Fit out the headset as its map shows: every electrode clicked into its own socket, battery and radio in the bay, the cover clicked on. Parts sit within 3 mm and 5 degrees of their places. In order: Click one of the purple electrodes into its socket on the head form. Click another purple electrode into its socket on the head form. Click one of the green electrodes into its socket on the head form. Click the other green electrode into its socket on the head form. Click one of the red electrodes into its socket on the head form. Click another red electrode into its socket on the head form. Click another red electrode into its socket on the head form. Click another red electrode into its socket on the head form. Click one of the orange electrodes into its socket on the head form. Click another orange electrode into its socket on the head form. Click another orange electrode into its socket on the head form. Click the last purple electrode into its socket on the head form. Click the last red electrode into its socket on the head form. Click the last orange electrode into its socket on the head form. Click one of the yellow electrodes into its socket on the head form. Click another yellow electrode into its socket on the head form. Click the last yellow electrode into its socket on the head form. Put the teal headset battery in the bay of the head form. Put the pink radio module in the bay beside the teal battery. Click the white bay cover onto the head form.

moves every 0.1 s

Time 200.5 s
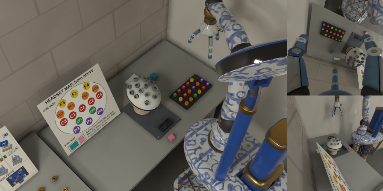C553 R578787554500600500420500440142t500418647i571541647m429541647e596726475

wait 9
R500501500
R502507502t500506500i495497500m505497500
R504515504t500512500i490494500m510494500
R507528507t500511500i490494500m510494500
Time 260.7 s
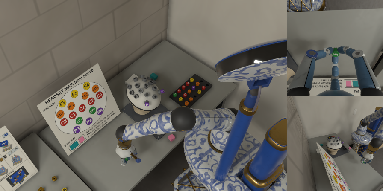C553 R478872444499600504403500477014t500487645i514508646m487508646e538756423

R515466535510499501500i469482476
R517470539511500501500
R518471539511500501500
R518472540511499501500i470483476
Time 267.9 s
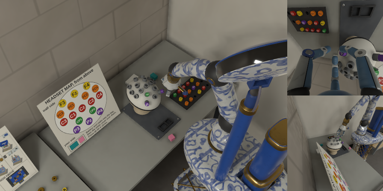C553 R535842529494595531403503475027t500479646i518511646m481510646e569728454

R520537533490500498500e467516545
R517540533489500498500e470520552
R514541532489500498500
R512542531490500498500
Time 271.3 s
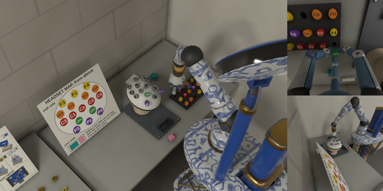C553 R545873553495600502403495477014t500487645i513508646m487507646e553750497

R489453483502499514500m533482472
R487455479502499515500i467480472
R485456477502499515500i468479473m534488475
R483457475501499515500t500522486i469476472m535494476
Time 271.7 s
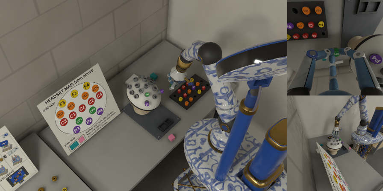C553 R539852545474596506406476475012t500490644i511513645m486498643e569734485

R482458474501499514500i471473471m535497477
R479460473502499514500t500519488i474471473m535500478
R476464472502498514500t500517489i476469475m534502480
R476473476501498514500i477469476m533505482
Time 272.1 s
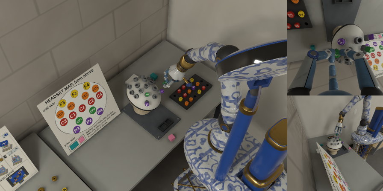C553 R529835533454588509414458472009t500493642i510515645m489495641e583726471

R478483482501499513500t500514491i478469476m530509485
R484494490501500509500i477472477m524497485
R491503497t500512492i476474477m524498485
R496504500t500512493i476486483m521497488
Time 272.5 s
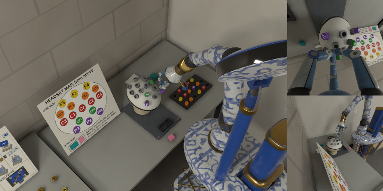C553 R522831528443582510420448471000t500494641i507501641m491498642e586725468

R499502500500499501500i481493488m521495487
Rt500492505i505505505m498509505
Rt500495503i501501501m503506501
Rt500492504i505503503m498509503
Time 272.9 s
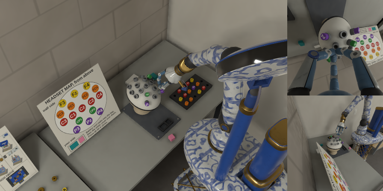C553 R521831528442581510421447470003t500490644i508504644m491503645e585725469

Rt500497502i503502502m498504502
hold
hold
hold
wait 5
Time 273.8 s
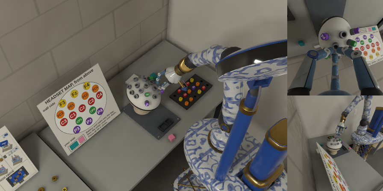C553 R521831528442581510421447470010t500487646i511506646m488507647e585725469

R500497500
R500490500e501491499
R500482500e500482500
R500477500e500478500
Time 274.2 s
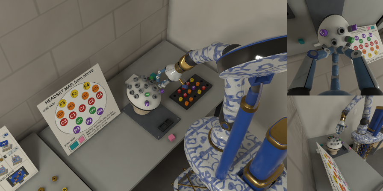C553 R522826528442581510421447470010t500487646i511506646m488507647e586722468

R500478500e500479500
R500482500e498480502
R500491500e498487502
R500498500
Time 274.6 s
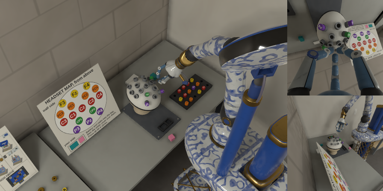C553 R521820528442581510421447470010t500487646i511506646m488507647e585713469

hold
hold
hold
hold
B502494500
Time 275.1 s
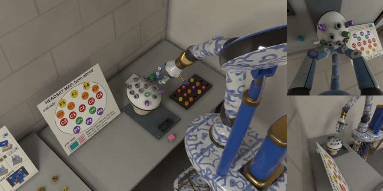C553 R521820528442581510421447470010t500487646i511506646m488507647e585714469

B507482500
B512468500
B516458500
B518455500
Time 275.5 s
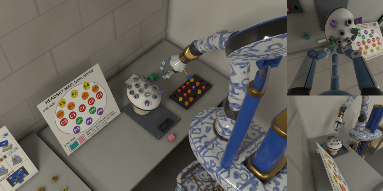C553 R529820539442581510421447470010t500487646i511506646m488507647e593714480

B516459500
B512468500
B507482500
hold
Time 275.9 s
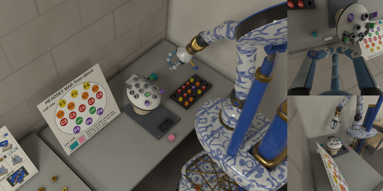C553 R537820552442581509421447470010t500487646i511506646m488507647e600714493

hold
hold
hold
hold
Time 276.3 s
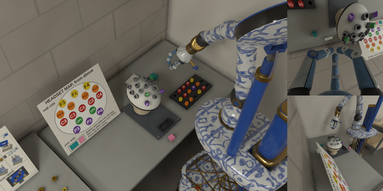C553 R536820552442581510421447470010t500487646i511506646m488507647e600714493

hold
hold
Rt500499500i501501500m499500500
R500498500498499500500t500493500i506504500m495503500
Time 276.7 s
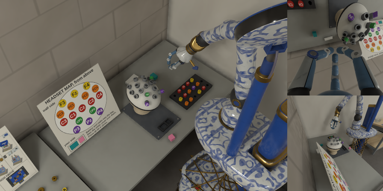C553 R536820552442581510421447470010t500487646i511506646m488507647e600714493

R500497500495497499500t500491500i508504500m493504500
R498498502492494498500
R494500503489492497500
R490502503486491496500
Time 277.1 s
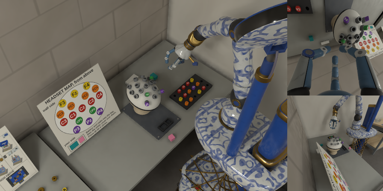C553 R535819552445583492421446470027t500478646i519510646m482510647e596715498

R487504502485490496500
R485507502485490496500
R482509503485490496500
R481510504485490496500
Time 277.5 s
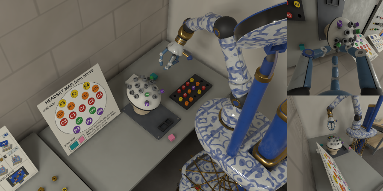C553 R528822552454582465422444471027t500478646i519510646m481511647e584723511

R480511504485490497500
R480512503485490497500
R480513504485490497500
R481513504485491497500
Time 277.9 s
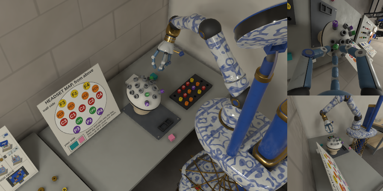C553 R520827553467573441423442472027t500478646i519510646m481511647e572738525

R482512504485491497500
R483512503485490497500
R485512502485491496500
R489510500487492497500
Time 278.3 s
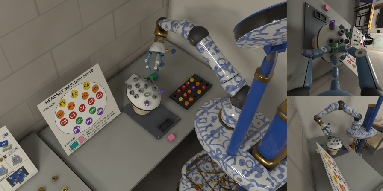C553 R514832554481560422423442474027t500478646i519510646m481511647e564759538

R494507498489493498500
R497506495493496499500
R498505494496499500500
R499502495
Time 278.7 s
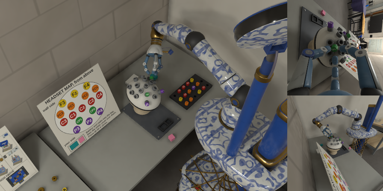C553 R513834552486553416424440475027t500478646i519510646m481511647e562770542

hold
hold
hold
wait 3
R500501500500498506500
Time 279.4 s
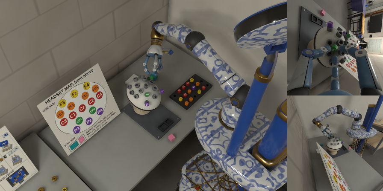C553 R513834552486552416424440475027t500478646i519510646m481511647e562770542

R500502500500496512500
R501502501500495514500
R501501500500495514500
R501502500500496514500
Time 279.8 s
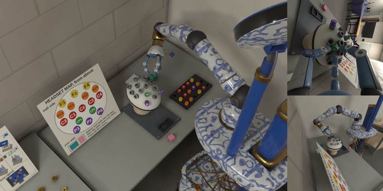C553 R513835552482549415439427471027t500478646i519510646m481511647e564770543

R501502500500496514500e502501502
R501502501500495514500
R500502500500496513500
R499503497500498508500
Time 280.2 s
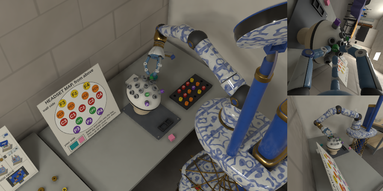C553 R513836552477545414459415467027t500478646i519510646m481511647e565771545

R499503493
R498503492
R498503494
R499503495
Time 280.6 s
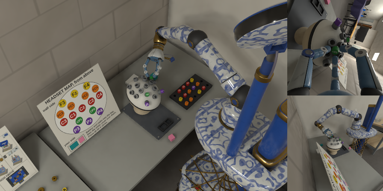C553 R512837549477545414460415467027t500478646i519510646m481511647e565770544

R499502496
R500501497
R500500499
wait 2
Rt500502500i498500500m502499500
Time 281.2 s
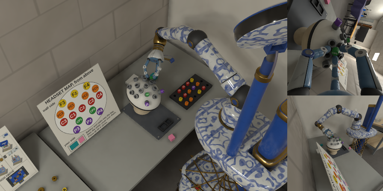C553 R512838548477545414460415467027t500478646i519510646m481511647e564769543

R500500500500500499500t500505500i496499500m504498500
R500500500500501498500m504498500
Rt500499500i497498500m504497500
R500499499500500500500t500499500i497498501m504497500
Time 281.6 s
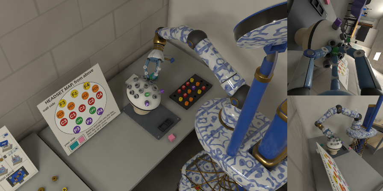C553 R512838549477545414458415467021t500480647i516510646m485509647e564769543

Ri496498501m501500500
Rt500505498i498499498m503499498
Rt500509496i493496495m509496495
Rt500514494i488493492m515492492
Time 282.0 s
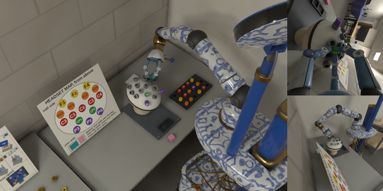C553 R512838549477545414458415467018t500481646i515508646m487507646e564769543

Rt500514494i485492491m515492491
Rm514493492
R500499499
R500498499
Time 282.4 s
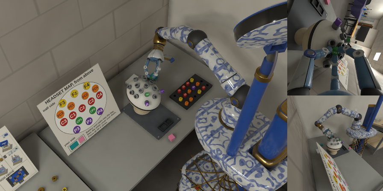C553 R512838549477545414458415467016t500483646i514508645m488506645e564769543

R500497500
R500497500
R501497501500500501500
R501497501
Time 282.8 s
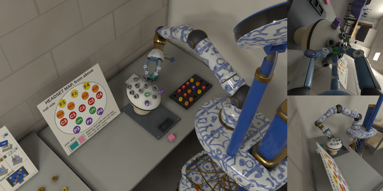C553 R512837549477545414459415467015t500483646i514508645m488506645e564769543

R500497501t500507497i489495495m509496496
hold
R500500500
hold
hold
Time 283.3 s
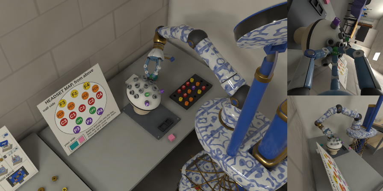C553 R512836549477545414459415467016t500483646i514508646m487507646e565768543

hold
R503494503
R507487506501501500500
R512481506506504499500
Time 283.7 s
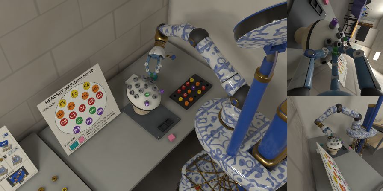C553 R513833550476545414459415467016t500483646i514508646m487507646e566766543

R515477504511507498500
R516477500513510498500i488494494m511496495
R515479496514511497500t500509496i486493492m513495493
R514482493515511497500t500510495i485492491m514494492
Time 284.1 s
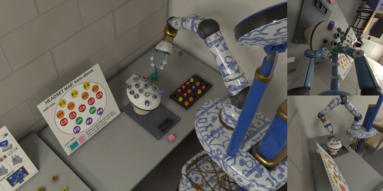C553 R520824550465563431449425457016t500483646i514508646m488507646e573745534

R512484491515510497500i484492491m515493492
R511487489515510497500
R509490487515511497500
R508492486515511497500
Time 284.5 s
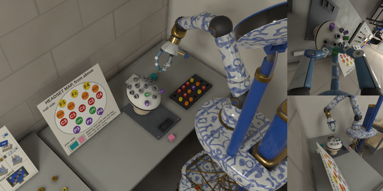C553 R524820545458578453439438451015t500483645i514508645m488507646e581728517

R506494485514510497500
R505497484514510497500
R504499484515511497500
R503501483515511498500
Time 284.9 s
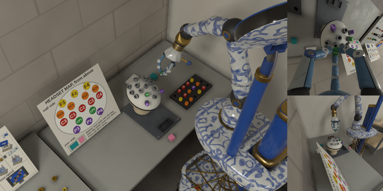C553 R526819539455587479428451450015t500483645i514508645m488507646e590717501

R502503483515511498500
R500506482515511497500
R499508482515511496500
R498510483515511497500
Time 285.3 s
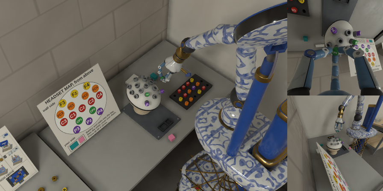C553 R526823532458591506418466454015t500483645i514508645m488507646e598713489

R496512484514510497500
R494513487512509498500
R491513490510508499500
R492511494507505500500
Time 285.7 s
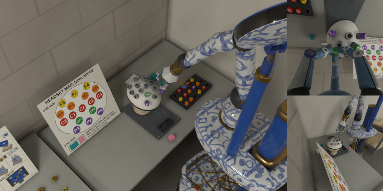C553 R523828527463589527412475459015t500483645i514508645m488507646e596713484

R493509498
R496506501501501500500t500506498i487495494m511496495
Ri488495494m510497495
hold
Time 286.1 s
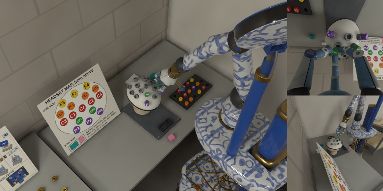C553 R521830527463588529412476460016t500483646i514508646m488507646e592714483

hold
hold
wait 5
R501500501
hold
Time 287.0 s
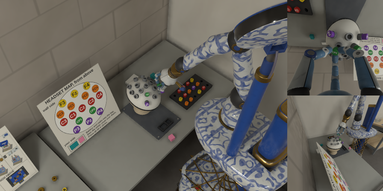C553 R522830528463588529412476460016t500483646i514509646m488507646e592714483

hold
hold
R499500500501501499500
R498501500503503497500
R497502500504503497500
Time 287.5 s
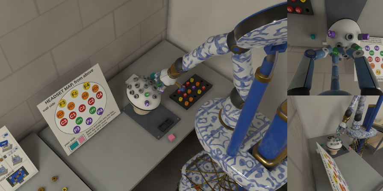C553 R521831528465588531410478461016t500483646i514509646m488507646e590715481

R497502500503502498500i487494492m511496494
R497503501i487494493m511497495
R497504501
R497504501
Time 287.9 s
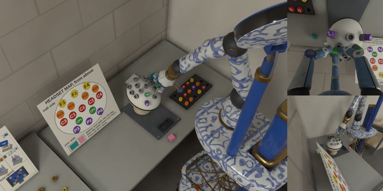C553 R520832528467588534409481463016t500483646i514508645m488507646e586716479

R497504501
R497504500
R497504500
R497504500
